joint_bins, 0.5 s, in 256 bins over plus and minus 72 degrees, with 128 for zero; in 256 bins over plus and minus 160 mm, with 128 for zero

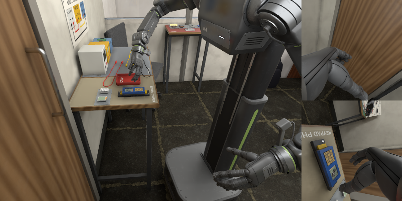R joints 50 74 -86 121 -98 19 110, 412 -190 98, 54 9 -84, -10 99 4, 58, tips 12 6 105, 20 76 106, 5 77 105, -8 34 55, -18 33 49. L joints -48 7 46 121 95 -49 4, 263 374 106, 52 -71 -48, -78 -62 7, 81, tips 13 10 103, 18 -89 104, 3 -90 105, -11 -90 102, -24 -88 86. Torso joints 805. Base. Camera 531 603 517, -21 -79 -58, -97 26 1

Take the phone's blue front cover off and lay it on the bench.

131 115 130 118 131 148 155 214 128 128 128 128 128 128 128 128 128 128 128 128 128 128 128 128 128 128 128 128 128 128 255 128 128 128 128 128 128 128 128 128 128 128 128 128 128 128 128 128 128 128
